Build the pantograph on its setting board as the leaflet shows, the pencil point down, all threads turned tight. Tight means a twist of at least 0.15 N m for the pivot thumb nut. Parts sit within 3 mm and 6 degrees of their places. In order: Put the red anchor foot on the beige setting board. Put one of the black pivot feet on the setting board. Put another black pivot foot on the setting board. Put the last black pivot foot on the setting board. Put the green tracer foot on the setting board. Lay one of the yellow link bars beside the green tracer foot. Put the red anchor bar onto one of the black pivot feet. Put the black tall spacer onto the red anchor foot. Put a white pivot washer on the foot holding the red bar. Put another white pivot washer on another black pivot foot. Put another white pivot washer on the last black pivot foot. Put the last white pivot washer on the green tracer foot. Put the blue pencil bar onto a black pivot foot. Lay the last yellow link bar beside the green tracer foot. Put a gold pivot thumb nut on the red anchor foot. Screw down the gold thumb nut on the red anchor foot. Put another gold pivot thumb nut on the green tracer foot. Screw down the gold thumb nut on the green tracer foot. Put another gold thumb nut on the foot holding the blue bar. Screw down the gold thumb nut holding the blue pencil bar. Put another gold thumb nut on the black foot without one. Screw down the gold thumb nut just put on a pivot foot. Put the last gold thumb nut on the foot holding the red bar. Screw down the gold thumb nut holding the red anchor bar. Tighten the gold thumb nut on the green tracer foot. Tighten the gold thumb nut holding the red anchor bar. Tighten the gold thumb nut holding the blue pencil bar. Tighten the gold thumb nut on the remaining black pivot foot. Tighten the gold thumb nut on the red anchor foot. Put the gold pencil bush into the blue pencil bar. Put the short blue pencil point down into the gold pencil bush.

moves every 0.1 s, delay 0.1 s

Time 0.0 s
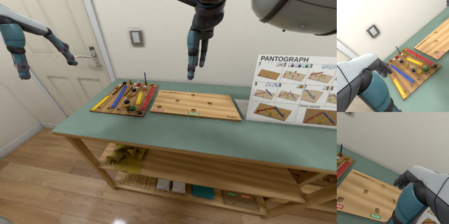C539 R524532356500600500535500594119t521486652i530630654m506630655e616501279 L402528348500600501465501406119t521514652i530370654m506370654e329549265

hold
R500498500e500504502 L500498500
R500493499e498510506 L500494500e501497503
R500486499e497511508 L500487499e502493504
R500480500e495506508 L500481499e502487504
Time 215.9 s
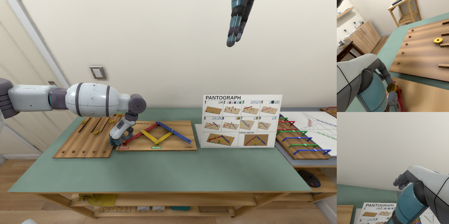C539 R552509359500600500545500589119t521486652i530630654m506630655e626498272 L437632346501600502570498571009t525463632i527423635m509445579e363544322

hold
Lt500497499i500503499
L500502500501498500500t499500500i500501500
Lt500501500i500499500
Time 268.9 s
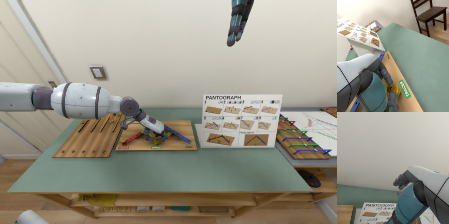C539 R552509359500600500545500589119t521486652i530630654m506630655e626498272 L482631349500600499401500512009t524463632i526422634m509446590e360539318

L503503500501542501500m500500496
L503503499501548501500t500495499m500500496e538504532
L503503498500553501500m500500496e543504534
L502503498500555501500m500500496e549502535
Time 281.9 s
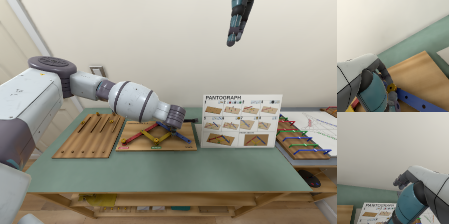C539 R552509359500600500545500589119t521486652i530630654m506630655e626498272 L504630367499600502519503402009t525463633i527424635m509444578e402538345

L500499500
hold
hold
hold
L500502500
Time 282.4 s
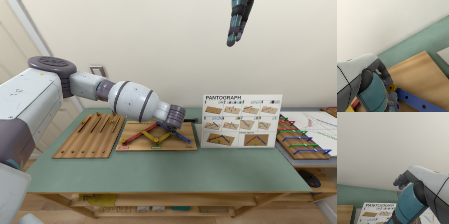C539 R552509359500600500545500589119t521486652i530630654m506630655e626498272 L504630367499600502519503402009t525463633i527424635m509444578e402538345

L499503500500502500500
L499503500500511500500e491495496
L500501501500523500500
L500501502499537500500
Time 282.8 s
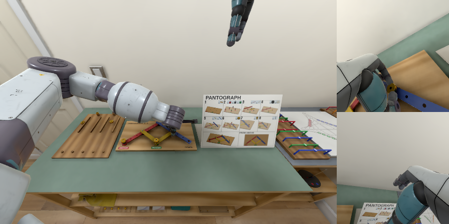C539 R552509359500600500545500589119t521486652i530630654m506630655e626498272 L504631367499600503510503401009t525463633i527424635m509444578e398536344

L500501502499546500500e457492479
L499502502499549499500
L501502502499548499500e467487481
L501502502499544499500
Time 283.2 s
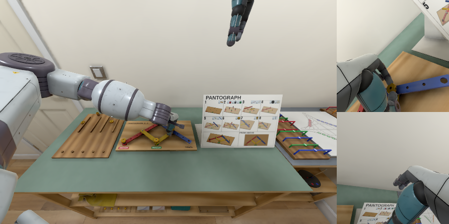C539 R552509359500600500545500589119t521486652i530630654m506630655e626498272 L504631368499600503451502413009t525463633i527424635m509444578e384532336

L501502501498539499500
L501502501498534499500e494485495
L501502501498529499500e498493498
L501502501499524499500e501499500
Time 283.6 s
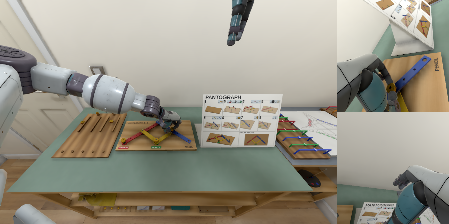C539 R552509359500600500545500589119t521486652i530630654m506630655e626498272 L505632369500600502414501449009t525463633i527424635m509444578e381527334

L501502501499520499500e501503501
L502501501499518500500e500507501
L502502500499518500500e499515501
L502501500499519500500e499520501
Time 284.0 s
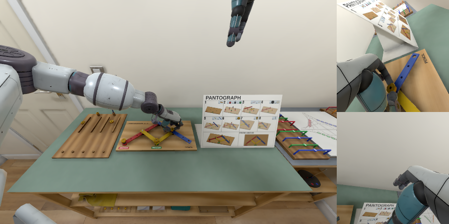C539 R552510359500600500545500589119t521486652i530630654m506630655e626498272 L505632369501600502403501474009t525463632i527424634m509444578e381530334

L501502499498520500500
L501501500498524500500
L502501500499528500500t500494499i501507497
L503501499499533500500e516520510
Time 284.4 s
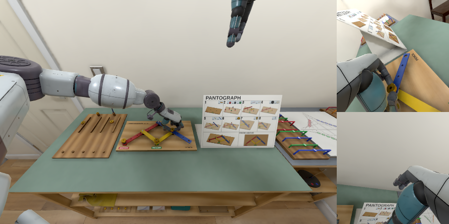C539 R552509359500600500545500589119t521486652i530630654m506630655e626498272 L505632369501600501400501503009t525463633i527424635m509444578e382538336

L503501499499538500500
L503501499498545500500e533518518
L504501498498550500500
L504500498498553500500e551509523
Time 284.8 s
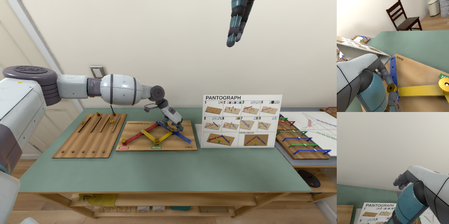C539 R552509359500600500545500589119t521486652i530630654m506630655e626498272 L506631368501600500416501555009t525464633i527424634m509444578e393544341

L503500498499554501500e555504522
L503500498499554502500
L502501497499554502500e556500517
L501501497499554502500e554491514
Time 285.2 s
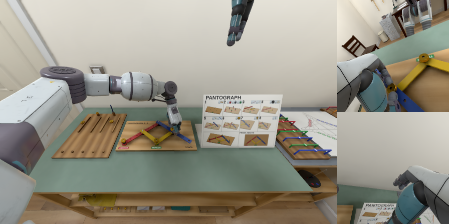C539 R552509359500600500545500589119t521486652i530630654m506630655e626498272 L507631367501600499474501597009t525464633i527424634m509444578e413546349

L500500497499553502500e550486511
L500500498500545502500
L500500498500535502500
L499501499500520502500e518496503
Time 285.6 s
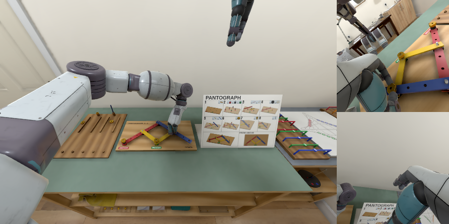C539 R552509359500600500545500589119t521486652i530630654m506630655e626498272 L507632366500600498539502592009t525464633i527424634m509444578e427543352

hold
L500500500
hold
hold
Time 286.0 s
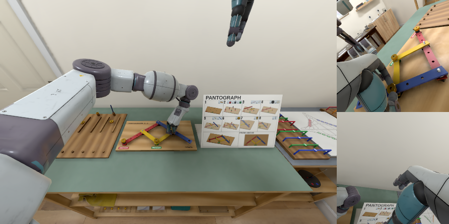C539 R552509359500600500545500589119t521486652i530630654m506630655e626498272 L507632366498600498550502587009t525464633i527424634m509444578e429541352

Lt500497499i501503499
Lt500500499i500501500
L500501500500499500500t500501500i500499500
L500501500500497500500
L500500501500489500500t500501500i500499500
L500499501500478500500t500502500i500499500
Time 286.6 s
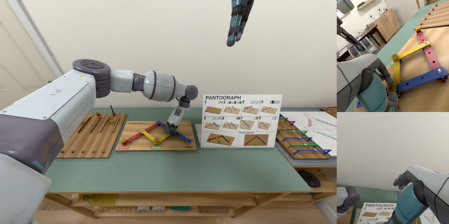C539 R552509359500600500545500589119t521486652i530630654m506630655e626498272 L507632366498600498545502589011t525465633i527423635m509444578e428542352

L500498502500465500500t500505501i499496500e476504496
L499497503500456500500t500504500
L498497503500450500500t500501500e458501491
L498498502499447499500i500498500m500501504
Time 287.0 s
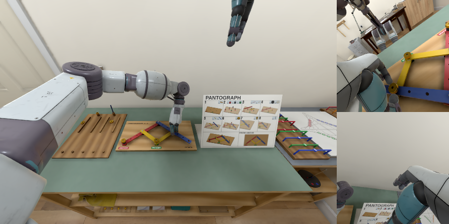C539 R552509359500600500545500589119t521486652i530630654m506630655e626498272 L507631367498600498491502600018t525469634i526419635m509444578e416544350

L498498503500446499500t500498500m500501507e446499484
L497498502500447499500t499499500m500500507
L497498502500447499500t499499500m500500508e447492479
L497499501500448499500m500500507
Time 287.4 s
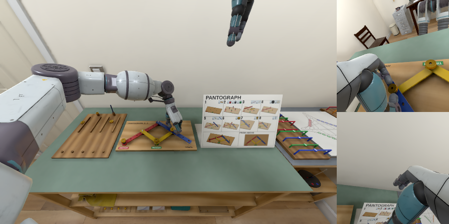C539 R552509359500600500545500589119t521486652i530630654m506630655e626498272 L506630368499600497427501568016t524468634i526418635m509445586e396542343

L498499501500452499500m500501506e458485479
L498500500500456499500
L498499501501462499500
L498500500501467499500m500500501e484477489
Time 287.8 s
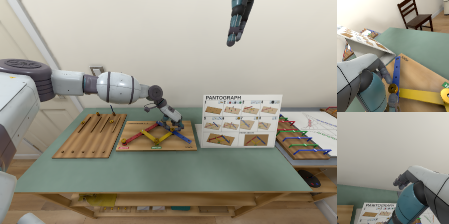C539 R552509359500600500545500589119t521486652i530630654m506630655e626498272 L505630369501600497401501513015t524467634i526418635m509446592e383536336

L498499499501472499500e490478492
L499499499501476500500e490488493
L498501498500479500500e491502494
L499500500500480500500e489506494
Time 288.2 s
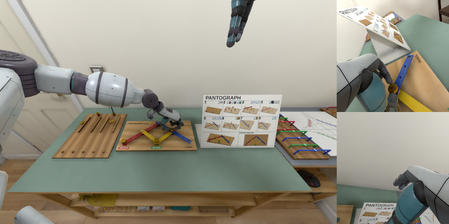C539 R552509359500600500545500589119t521486652i530630654m506630655e626498272 L504630369502600498402501479015t524467634i526417635m509446593e379531334

L499500500501480500500
L499501499501480501500
L500498500501477501500
L499500499500474501500
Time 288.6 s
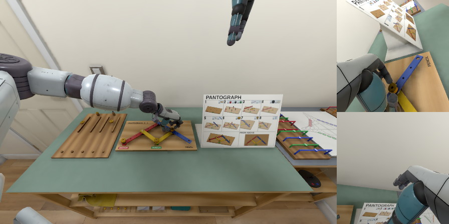C539 R552508359500600500545500589119t521486652i530630654m506630655e626498272 L504629368502600499412501452015t524467634i526417635m509446593e377533332

L499501498500469500500
L499500499500465500500
L499501499500461501500e514514509
L499502499500457502500
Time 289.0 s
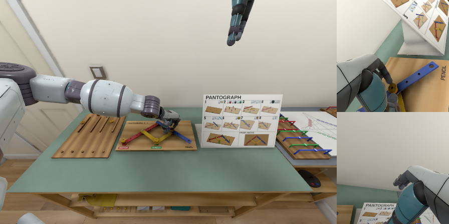C539 R552509359500600500545500589119t521486652i530630654m506630655e626498272 L503630368502600498443500418015t524467634i526417635m509446593e378539333

L500502498501453502500e533512520
L500503497500452502500e541511523
L501502497500458502500
L500502498500467502500
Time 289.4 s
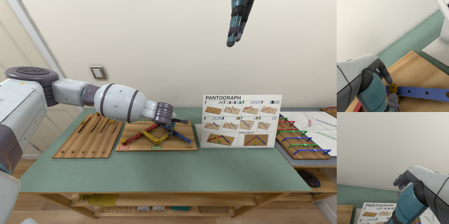C539 R552509359500600500545500589119t521486652i530630654m506630655e626498272 L503630368503600499502499400015t524467634i526417635m509446593e391544341

L500502498500481502500
L500501499500492502500
hold
hold
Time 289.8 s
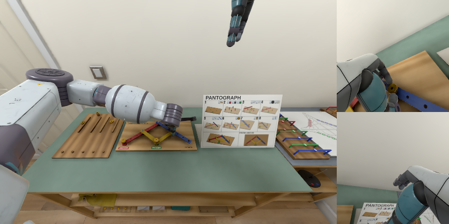C539 R552509359500600500545500589119t521486652i530630654m506630655e626498272 L503631367502600499519499402015t524467634i526417635m509446593e397546343

hold
hold
L501500500500501500500t500498500i500501501
L502500500t500495500i500504501
L501500500500501500500
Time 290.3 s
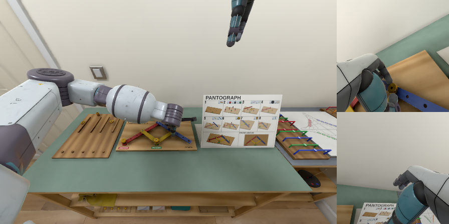C539 R552509359500600500545500589119t521486652i530630654m506630655e626498272 L504631367501600499518499402014t524466634i526418635m509446593e397546343

L501500501500501500500i501505500
L500500501500502500500t500502499i500501499e500496500
L500500500500504500500t500500498i500503498m500500499
L500501500499512500500t501497498i501505498m500500496
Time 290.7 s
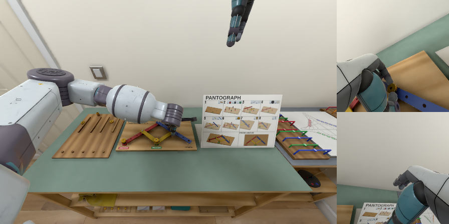C539 R552509359500600500545500589119t521486652i530630654m506630655e626498272 L504631367501600499516499401011t524465633i526421636m509446593e397545343

L500501501499523500500t501494498i501506498
L500502502499536500500m500500496e469490485
L500502502499544500500t500493498i501506498m500500496
L500502501499547499500m500500496
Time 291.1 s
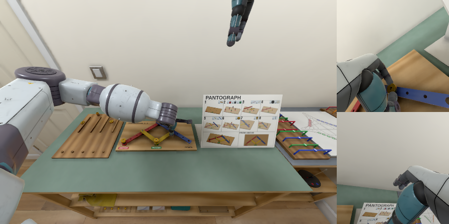C539 R552509359500600500545500589119t521486652i530630654m506630655e626498272 L504631368500600498481498402009t524464632i526423635m509446588e387542338

L501502501499545499500m500500496e471491483
L501502501499541499500m500500496
L501502501499538499500e492484494
L501503501499533499500m500500496
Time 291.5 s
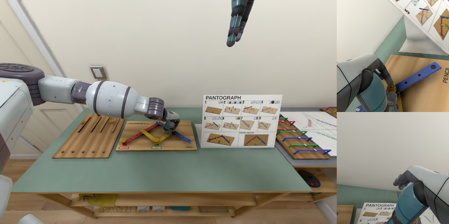C539 R552509359500600500545500589119t521486652i530630654m506630655e626498272 L504632368498600499429497430008t524463632i527423635m509445583e379537334

L501502501499530499500
L501502500499527499500e507486503
L501502500499525500500m500499498
L501501500499523500500
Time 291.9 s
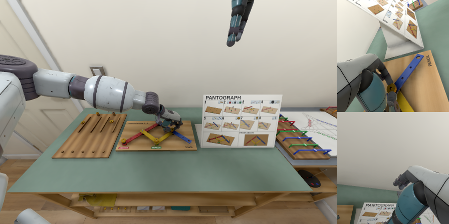C539 R552509359500600500545500589119t521486652i530630654m506630655e626498272 L505631368498600499407498463008t524463632i527423635m509445580e380531334

L501502500499523500500
L501502500498524500500
L502502500498526500500
L502501499499530500500e510518507
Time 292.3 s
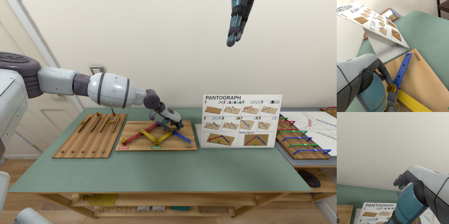C539 R552509359500600500545500589119t521486652i530630654m506630655e626498272 L505631369498600500400498495009t524463632i527423635m509444578e383535336

L502501499499534500500
L502501499499539500500e523517513
L502502499498544500500
L503501498498550500500e542513520
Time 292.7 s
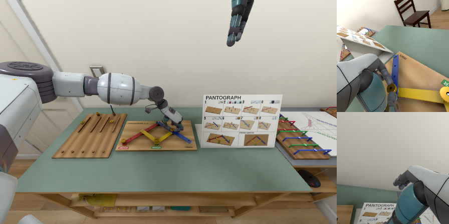C539 R552509359500600500545500589119t521486652i530630654m506630655e626498272 L505631368498600501409498541009t524463632i527423635m509444578e390541340

L503501498498555500500
L503500498499558500500e554505521
L501501497498558501500t502494499
L501500498499559502500e557497517
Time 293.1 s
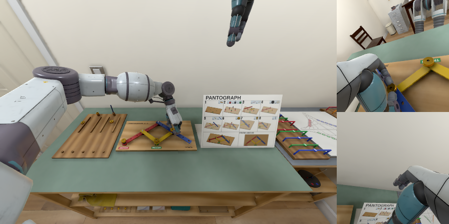C539 R552509359500600500545500589119t521486652i530630654m506630655e626498272 L506631368500600501461499592009t524463632i527423635m509444578e409545347

L501501498499557502500
L501500498499549502500e542493509
L500501498499537502500
L500500499500522502500
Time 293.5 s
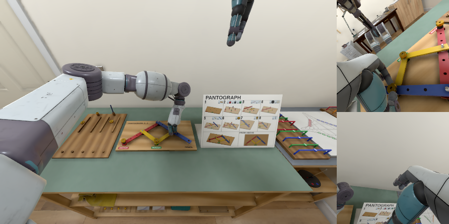C539 R552509359500600500545500589119t521486652i530630654m506630655e626498272 L506631367500600500531500595009t525463633i527423635m509444578e424543351

hold
L500501500500502501500
hold
L500501500
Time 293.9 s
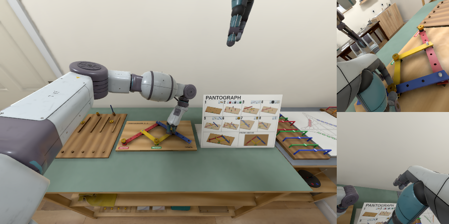C539 R552509359500600500545500589119t521486652i530630654m506630655e626498272 L506631367499600500543500590009t525463633i527423635m509444578e426543352

Lt500497499i500503499
L500501500500499500500t500500501i500501500
Lt500501500i500499500
L500501500500499500500t500501500
L500500500500493500500t500501500i500499500
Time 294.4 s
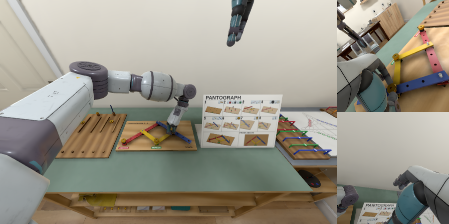C539 R552509359500600500545500589119t521486652i530630654m506630655e626498272 L506632367499600501542500591011t525464633i526421635m509444578e426543352

L501499501499481500500t500501500i500499500e489501498
L500498502499467500500t500504500i499496500
L500498502499454500500e466502493
L499498502500446500500t500502500m500500502
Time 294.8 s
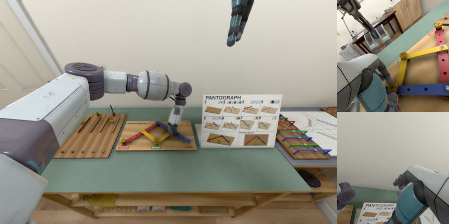C539 R552509359500600500545500589119t521486652i530630654m506630655e626498272 L506631367498600499503501600016t525467633i526418635m509444578e418544350

L499497503500442500500t500499500m500501507e447500485
L498497502499441499500e443498481
L498497502499442499500m500500507
L498499501500444499500t499500500m500500507e446493477
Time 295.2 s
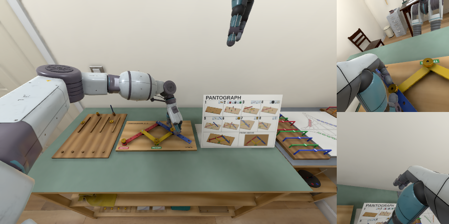C539 R552509359500600500545500589119t521486652i530630654m506630655e626498272 L506630368498600498431500573015t525467633i526417635m509445586e398544344

L498500501500448499500m500500507
L498499501501454498500e462484480
L498499501501460498500
L499499500501466499500
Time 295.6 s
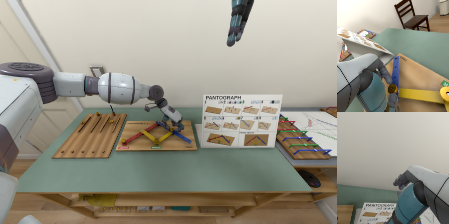C539 R552509359500600500545500589119t521486652i530630654m506630655e626498272 L505630369500600497401500516015t524467633i526417635m509446592e384538336

L499500499500470500500e488478492
L499499500500473500500
L499499500501476500500e494488495
L499500500501478500500e490500494
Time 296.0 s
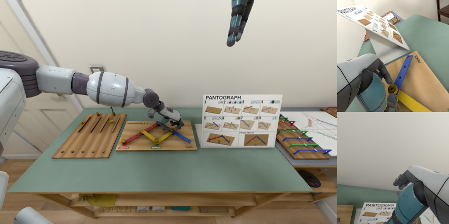C539 R552509359500600500545500589119t521486652i530630654m506630655e626498272 L505630368501600497402500478015t524467633i526417635m509446592e380530334

L499500499501478500500
L498501500500477500500
L499499500500475500500
L499501500500472501500
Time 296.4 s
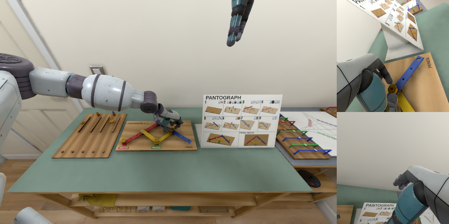C539 R552509359500600500545500589119t521486652i530630654m506630655e626498272 L504630368502600497414500449015t524467633i526417635m509446592e377533332

L500501499501469501500
L499501499501464501500e506514505
L499501499501460501500
L499501499501455501500e526512516
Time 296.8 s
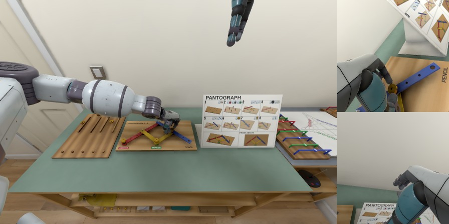C539 R552509359500600500545500589119t521486652i530630654m506630655e626498272 L504630368502600498447499415015t524467633i526417636m509446592e380539334

L500502498500451502500
L500502498500453502500e543510523
L501502498500459503500
L500501498500472503500
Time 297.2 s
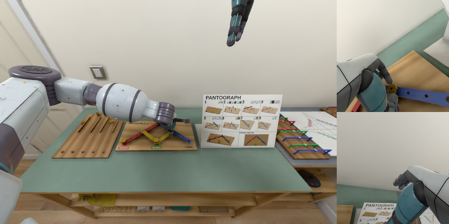C539 R552509359500600500545500589119t521486652i530630654m506630655e626498272 L504630367503600499506499400015t524467633i526417636m509446592e393543341

L500500498500486502500
L499501499
hold
hold
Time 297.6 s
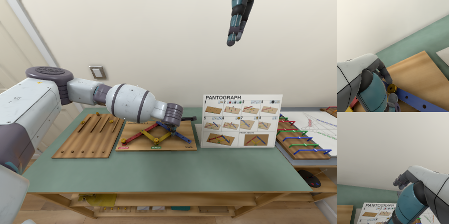C539 R552509359500600500545500589119t521486652i530630654m506630655e626498272 L504631367502600499519499402015t524467633i526417635m509446592e397545343

Lt500498500i500502500
Lt500495500i500505500
L500501500500501500500
L500500500500502500500t500501500i500505500
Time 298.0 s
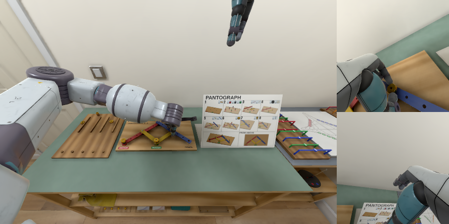C539 R552509359500600500545500589119t521486652i530630654m506630655e626498272 L504631367502600499518499402011t524464633i526421636m509446592e397545343

Lt500501499i500502499
L500501500500503500500t501498499i501503498m500500498
L500502500500512500500t501493498i501505497m500501496e491493496
L500502501499524501500t501493498
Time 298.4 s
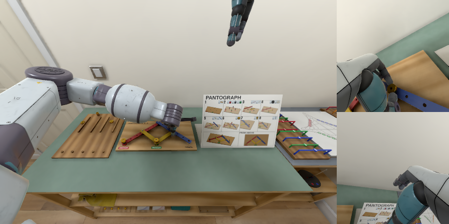C539 R552509359500600500545500589119t521486652i530630654m506630655e626498272 L504631367501600499511499401010t524464633i526422635m509446591e396544342

L500502501499537501500t501493498i501506498m500500496
L500503502499545500500m500500496e464492481
L500504502499547499500m500500496
L501503501499545499500m500500496
